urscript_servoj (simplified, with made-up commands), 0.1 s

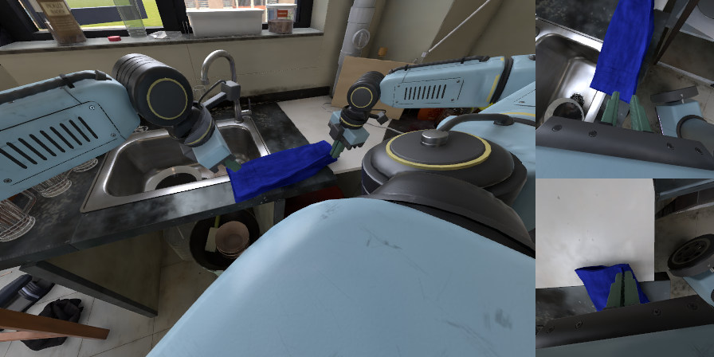R joints 70 125 -87 123 87 -64 -57, 181 -580 734, 14 -9 -99, -82 54 -17, 3. L joints 95 -15 -86 80 92 -65 -21, 322 -273 836, -1 -48 -88, -89 39 -21, 20. Torso joints 73. Camera 69 -65 1107, 42 -56 -71, -80 -60 0
right: servoj([1.2244, 2.1836, -1.5216, 2.1453, 1.5125, -1.1231, -0.9888])
right: rq_move(248)
left: servoj([1.6534, -0.2652, -1.5041, 1.3937, 1.6009, -1.1261, -0.3645])
left: rq_move(209)
set_torso([0.073])

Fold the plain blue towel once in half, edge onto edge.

right: servoj([1.2230, 2.1836, -1.5279, 2.1469, 1.5092, -1.1178, -0.9865])
right: rq_move(249)
left: servoj([1.6532, -0.2659, -1.5042, 1.3928, 1.6009, -1.1262, -0.3649])
